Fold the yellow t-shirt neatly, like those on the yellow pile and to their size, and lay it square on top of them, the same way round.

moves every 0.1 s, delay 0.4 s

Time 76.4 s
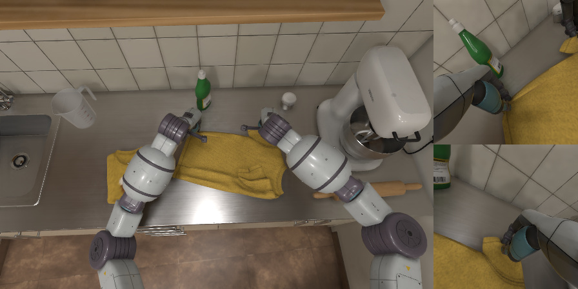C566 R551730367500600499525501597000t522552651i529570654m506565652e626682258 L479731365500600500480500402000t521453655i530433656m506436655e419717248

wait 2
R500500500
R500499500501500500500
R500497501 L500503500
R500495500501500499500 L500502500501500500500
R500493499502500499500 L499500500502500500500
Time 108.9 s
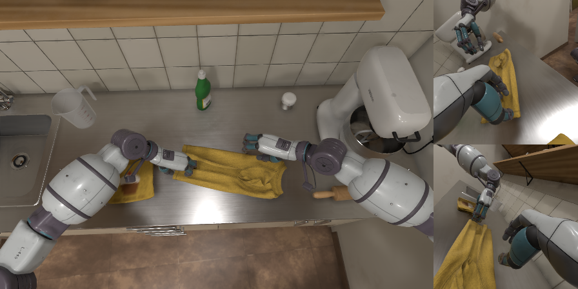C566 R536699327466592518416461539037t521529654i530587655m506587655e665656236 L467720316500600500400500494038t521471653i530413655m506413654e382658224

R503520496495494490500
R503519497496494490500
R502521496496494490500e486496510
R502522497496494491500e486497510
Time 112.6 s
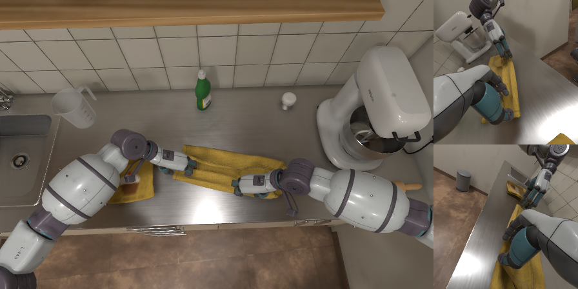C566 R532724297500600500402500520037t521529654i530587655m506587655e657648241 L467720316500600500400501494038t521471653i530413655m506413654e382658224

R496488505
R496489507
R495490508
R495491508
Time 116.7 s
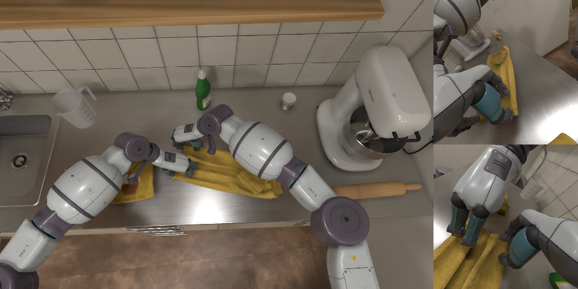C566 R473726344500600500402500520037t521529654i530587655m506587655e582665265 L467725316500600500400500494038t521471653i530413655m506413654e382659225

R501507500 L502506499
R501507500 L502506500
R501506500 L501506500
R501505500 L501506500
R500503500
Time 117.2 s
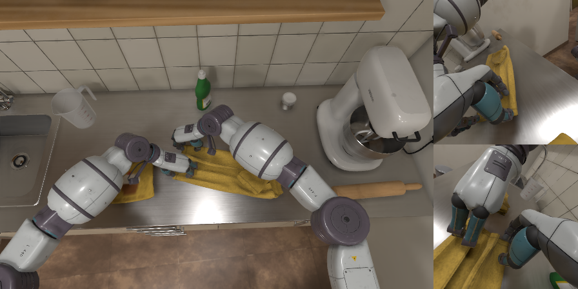C566 R474727344500600500402500520037t521529654i530587655m506587655e582666265 L468727316500600500400500494038t521471653i530413655m506413654e382660225

R500502500
hold
hold
hold
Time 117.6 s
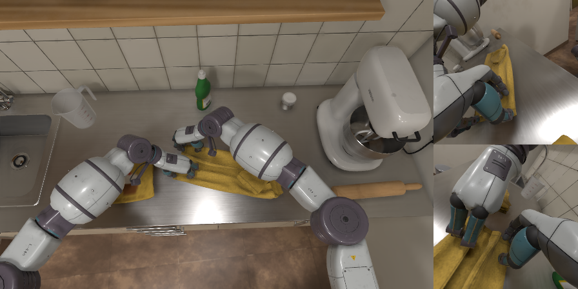C566 R474729344500600500402500520037t521529654i530587655m506587655e583667265 L468729316500600500400500494038t521471653i530413655m506413654e382660225

R500501500 L500502500
R500502500 L500503500
R500503500 L500503500
L500503500
R500502500 L500503500
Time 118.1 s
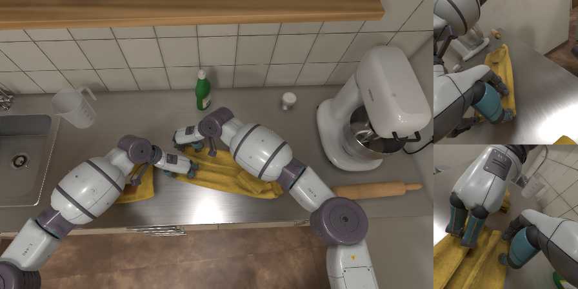C566 R474730344500600500402500520037t521529654i530587655m506587655e583667265 L468729316500600501400500494038t521471653i530413655m506413654e382661225

R500503501 L500503500
hold
Rt501500500
hold
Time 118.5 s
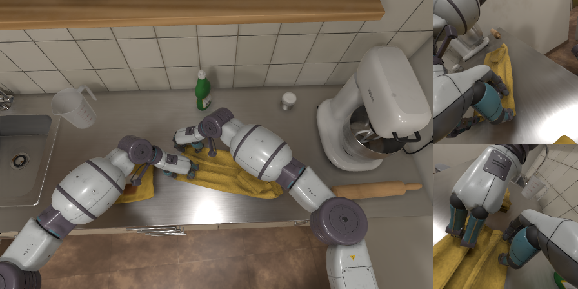C566 R474730344500600500402500520037t521529654i530587655m506587655e583668265 L468731316500600501400500494037t521471653i530413655m506413654e382661225

R500503500 L500503500
hold
Rt501500499
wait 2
Rt500499500
hold
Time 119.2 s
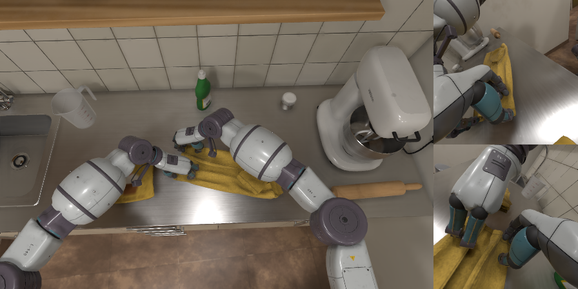C566 R474731344500600500402500520037t522529653i530587655m506587654e583668265 L468731316500600501400500494038t521471653i530413654m506413654e382661226

Ri500498500m500498500 Lt500497499i500501500m500502500
R500503501t500503501i500494500m500495500 Lt500494500i500504500m500505500
L500504501i500504500
Rt500504500i500494500m500495500 Li500505500m500505500
Rt500505500i500494500m500495500 Lt500496500i500505500m500505500
R500504501t500505500i500494500m500495500 L499503500t500495500i500505500m500505500
Rt500505500i500494500m500495500 Lt500495500i500505500m500505500
Rt500505500i500494500m500495500 Lt500495500i500505500m500505500
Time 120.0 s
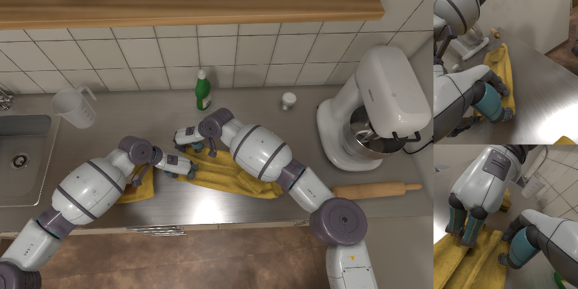C566 R474731344500600500402500520031t521531653i530582655m506582654e582668265 L468731316500600501400500494029t521467653i530417654m506417654e383661226

Rt500505500i500494500m500496500 L500504501t500495500i500505500m500505500
R500503501t500506500i500494500m500496501 Lt500495500i500505500m500505500
Rt500506499i500493499m500496500 Lt500494500i500506500m500505500
Rt500506500i500493500m500495500 Lt500494500i500506500m500505500
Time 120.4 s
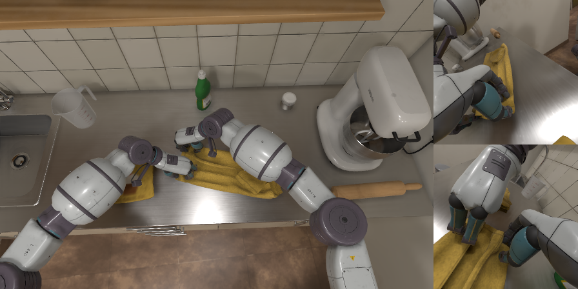C566 R474731344500600500402500520019t521535653i530575655m506576654e582668265 L468731316500600501400500494019t521462654i530422655m506423655e382661225

Rt500506500i500494500m500495500 Lt501493500i500506500m500506500
R500504501t500506500i500493499m500495500 Lt501493499i500507499m500506499
R500504501t500508499m500495500 Lt501497499i500508499m500506499
Rt500503499m500494500 L499504501i500508499m500507499
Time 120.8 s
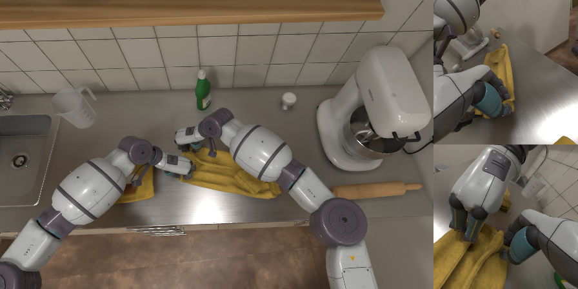C566 R474731344500600500402500520008t521541653i530568655m506571655e582668265 L468731316500600501400500494009t521458654i530428655m506429655e383661226

Rt500506499m500497500 Lt501495499i500504499m500504499
Rt501517495i499489496m500496497 Lt502483495i499510496m501504497
Rt503529490i499482492m501493495 Lt503471490i499516492m501507495
Rt504537485i498476489m501490494 Lt505463485i499523490m501511494
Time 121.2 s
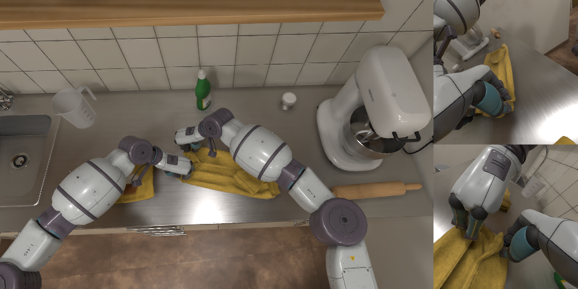C566 R474730344500600500402500520003t521542655i530565656m506566655e582668265 L469731316500600501400500494003t521457654i530433656m506434655e383661226

hold
L500503500
Lt506466486i503523490
Ri497478490
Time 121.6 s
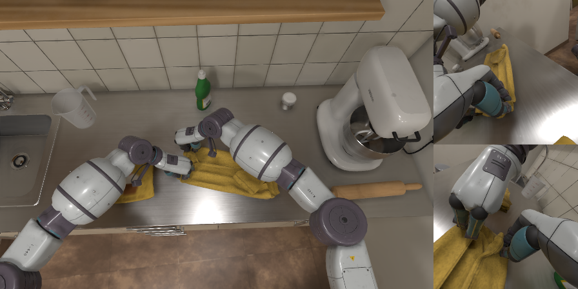C566 R474731344500600500402500520000t521543654i531563655m506564654e582668265 L468731316500600501400500494001t520455654i530434655m506435655e382661226

hold
hold
hold
R500502501 L500502501
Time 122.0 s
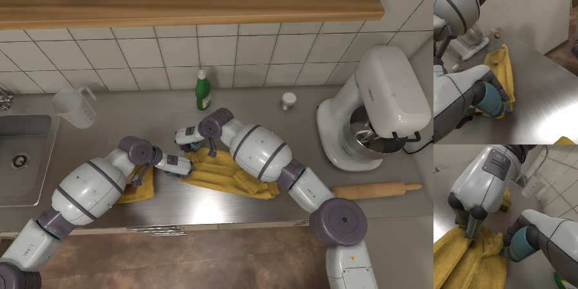C566 R474731344500600500402500520000t521543654i531562655m506563654e582668265 L468731316500600501400500494000t519455654i527434655m505435655e382661225

R501500501 L500500501
R501496502 L500496500
R502491503 L501491500
R503486502 L503485499499499500500
R504482501 L504482499
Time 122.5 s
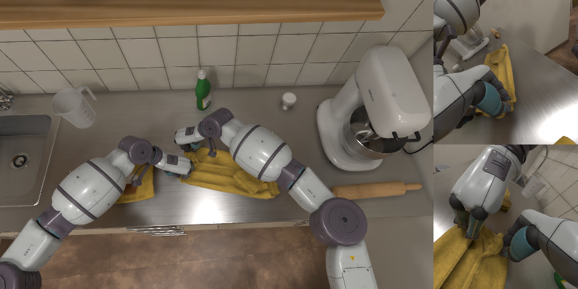C566 R474730344500600500402500520000t520543654i529563655m506563654e583668265 L468730316500600501400500494000t520455654i529434655m505435655e383661226

R506480501 L505481498
R508480501 L507480498
R510480500e511487499 L509479498500500501500e502490504
R512480499500500501500e515486499 L511480498e503489505
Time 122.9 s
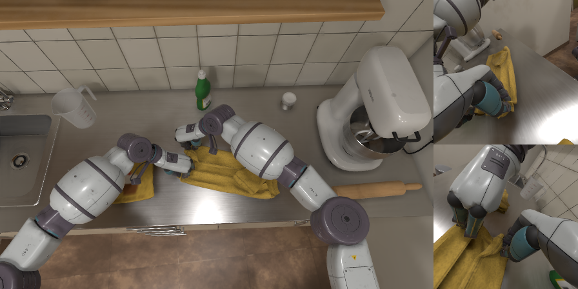C566 R475725344500600500402500520000t520544654i529563655m506563654e583666265 L469725316500600500400500493000t520455654i529434655m505435655e382660225

R513481498 L513480497499500501500
R515481498500500501500 L515482497
R515483498500500501500 L516483497500500501500
R516484499500500501500 L516484497
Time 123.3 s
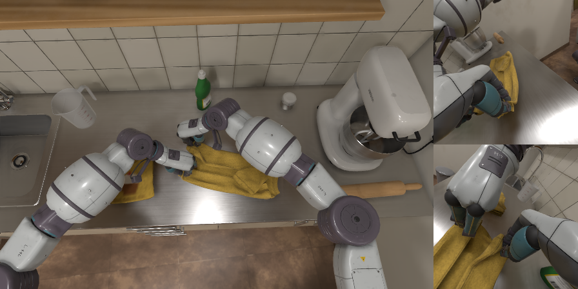C566 R479716345500600500402500520000t520544654i529563655m506563654e588660265 L473716315499600500400499493000t520455654i529434655m505435655e383656226

R517487498500500501500 L516486496500501501500
R517489497500500501500 L516489496
R518490497500500502500e520494497 L517490497500500501500e507489506
R518491497 L518491497500499502500e508490508
